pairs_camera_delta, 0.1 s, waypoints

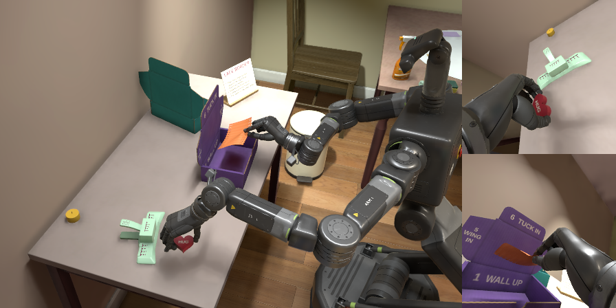R 59 -77 1515, -85 8 51, -29 -90 -33, 0, tips 16 41 125, 18 53 126, 6 45 63, -10 43 56, -22 42 51. L -137 239 1238, -1 75 66, 100 -2 4, 49, tips 15 -10 124, 21 -75 125, 4 -73 125, -12 -67 121, -27 -87 110. Base. Camera 1861, 2 -77 -64

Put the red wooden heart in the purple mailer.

R: position x=-44 y=+34 z=+42 rotation rx=-5.7 ry=+8.8 rz=-9.9 thumb thumb_x=+0 thumb_y=+15 thumb_z=-6 index index_x=+1 index_y=-16 index_z=-6 middle middle_x=+0 middle_y=+0 middle_z=+1 ring ring_x=+0 ring_y=+0 ring_z=+0 little little_x=+0 little_y=+0 little_z=+0 | L: position x=+33 y=-52 z=+34 rotation rx=+2.3 ry=+10.0 rz=+7.2 grip=-14 thumb thumb_x=+1 thumb_y=-13 thumb_z=+0 index index_x=-1 index_y=+9 index_z=-2 middle middle_x=+0 middle_y=+5 middle_z=-1 ring ring_x=+0 ring_y=+0 ring_z=+0 little little_x=+0 little_y=-3 little_z=-1 | base forward=+0 left=+0 turn_left=+0.0
